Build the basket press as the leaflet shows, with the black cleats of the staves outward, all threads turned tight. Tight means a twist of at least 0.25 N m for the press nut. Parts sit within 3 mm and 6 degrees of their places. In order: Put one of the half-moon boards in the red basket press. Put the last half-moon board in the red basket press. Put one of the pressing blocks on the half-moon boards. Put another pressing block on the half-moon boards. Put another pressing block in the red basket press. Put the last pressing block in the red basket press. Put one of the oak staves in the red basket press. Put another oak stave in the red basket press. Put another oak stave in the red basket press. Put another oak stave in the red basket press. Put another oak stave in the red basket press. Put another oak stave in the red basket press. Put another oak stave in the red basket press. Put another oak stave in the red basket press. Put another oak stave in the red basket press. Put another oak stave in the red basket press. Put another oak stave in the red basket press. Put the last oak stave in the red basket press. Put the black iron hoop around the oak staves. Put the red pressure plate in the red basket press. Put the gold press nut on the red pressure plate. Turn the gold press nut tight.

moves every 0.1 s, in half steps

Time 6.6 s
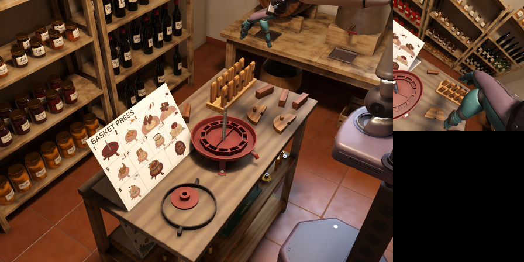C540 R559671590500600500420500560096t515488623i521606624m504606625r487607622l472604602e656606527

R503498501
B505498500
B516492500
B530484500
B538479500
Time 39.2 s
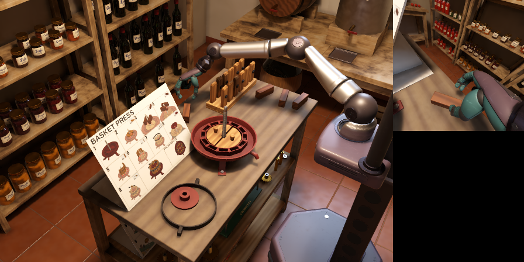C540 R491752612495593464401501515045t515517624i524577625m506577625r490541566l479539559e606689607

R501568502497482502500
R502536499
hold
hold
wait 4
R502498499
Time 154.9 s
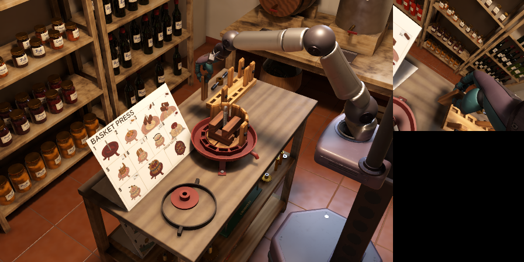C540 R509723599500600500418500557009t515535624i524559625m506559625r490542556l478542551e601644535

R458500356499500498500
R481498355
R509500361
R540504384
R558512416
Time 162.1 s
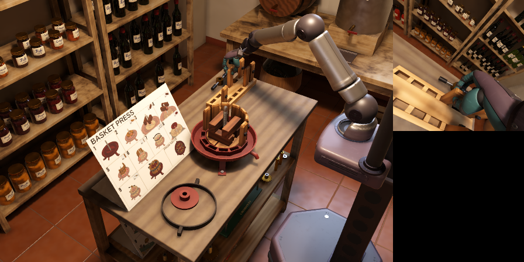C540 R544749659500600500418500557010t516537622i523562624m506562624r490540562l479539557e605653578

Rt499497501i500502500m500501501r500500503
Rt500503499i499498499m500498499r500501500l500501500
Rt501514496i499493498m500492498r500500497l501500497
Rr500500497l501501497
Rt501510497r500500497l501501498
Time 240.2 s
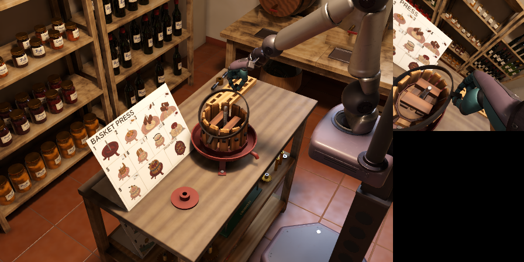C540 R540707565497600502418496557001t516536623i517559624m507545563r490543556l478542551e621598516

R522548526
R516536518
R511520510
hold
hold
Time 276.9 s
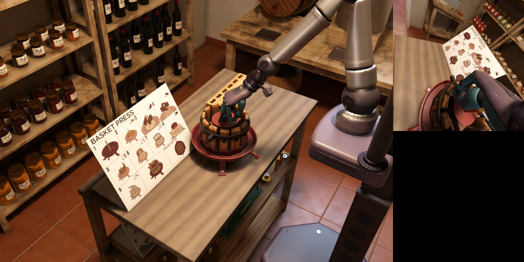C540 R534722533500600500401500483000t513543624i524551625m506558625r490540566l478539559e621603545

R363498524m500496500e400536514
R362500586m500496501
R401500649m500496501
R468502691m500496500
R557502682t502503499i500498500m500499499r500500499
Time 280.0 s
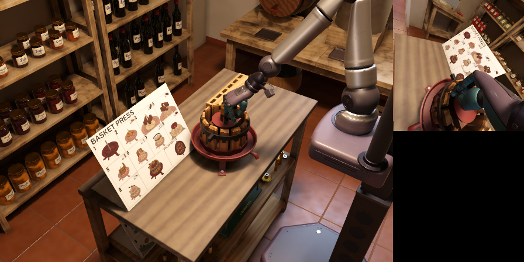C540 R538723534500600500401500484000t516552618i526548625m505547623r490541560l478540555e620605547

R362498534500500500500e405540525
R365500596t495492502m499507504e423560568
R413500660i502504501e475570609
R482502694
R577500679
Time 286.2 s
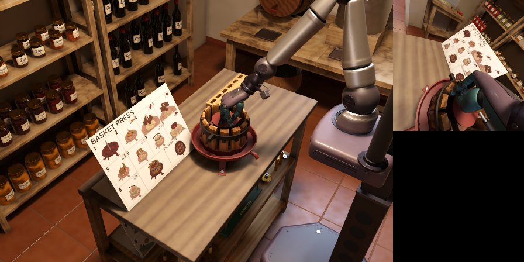C540 R534726535500600500401500484000t516550618i528551626m505548624r490542560l478540555e617606549

R476500496
R480500499
R487500501
hold
R497500502
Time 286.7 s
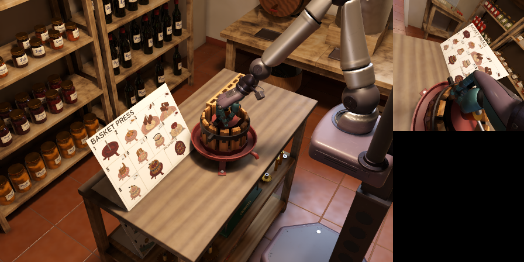C540 R530726534500600500401500484000t516548618i528551626m505547624r490542560l478540555e613607548

Rt495496501i499500500
hold
Ri499499500
R497500502
R492500503502500499500t495496501
R491500501m499507503
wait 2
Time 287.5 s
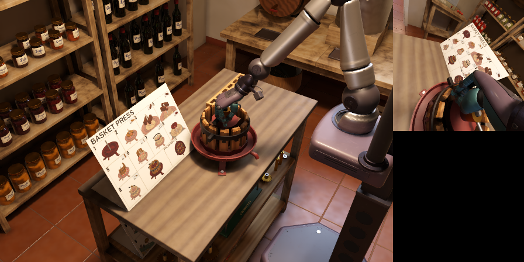C540 R529726534500600501401500484000t516547618i527550626m505546623r490542560l478540555e612607547

R498500504
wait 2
R506490506
R519476507t496499500m499508504
R531446511t495490502i501504501m499513505r500499501
R538416511t495472505i503524504m498530507r500500502l501499502
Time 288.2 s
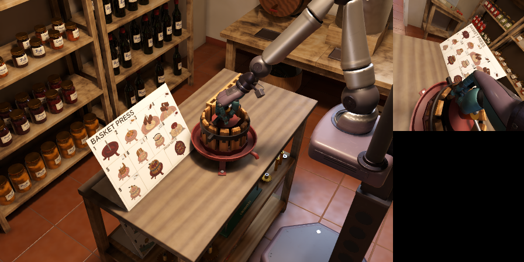C540 R531722535500600501401500484000t514546618i527550626m504553626r490541561l478540555e617605546

R552398519t497448504i503544502m501544504r500500503l501498503e602458433
R572402527499500498500t501447500i499548498m502543499r500501503e603460405
R595424537t502463497i498531496r500500502l500499502e590466378
R608444542497500499500t503485498i497517496m502516496r500500502l500500502
R608458542i497508498m501507497
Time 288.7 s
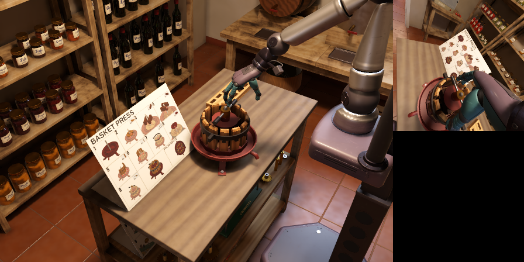C540 R544705540501600501401501484096t512488621i528600626m505602628r490542564l479538558e637597525

R602466541i497504499r500499501
R585472533t501501501i497501500r500499501
R569478527
R545486519t501500501
hold
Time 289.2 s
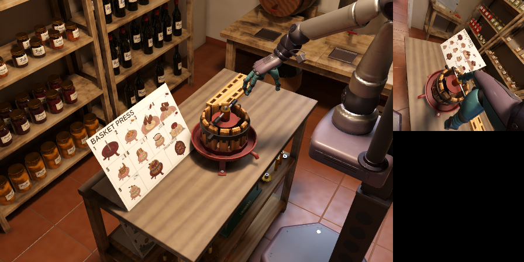C540 R562699548500600500401500484096t514488622i524605624m506607626r490540566l479539559e636597500

hold
hold
R503498501
hold
hold
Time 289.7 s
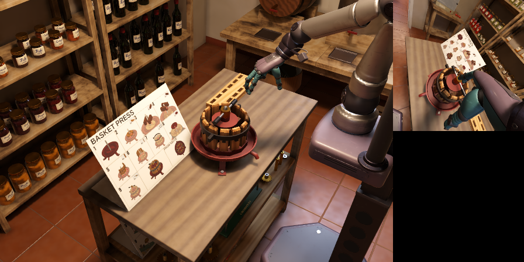C540 R564698548500600500401500484096t514487623i524606624m506607626r490540566l479539559e636597499

hold
hold
hold
hold
hold
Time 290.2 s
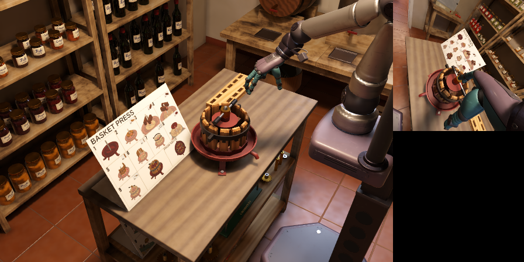C540 R564698548501600500401500484096t514487623i524606624m506607626r490540566l479539559e636597499

hold
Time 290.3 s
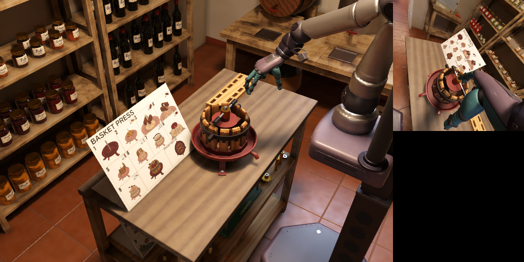C540 R564698548501600500401500484096t514487623i524606624m506607626r490540566l479539559e636597499

hold
hold
hold
hold
hold
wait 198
done
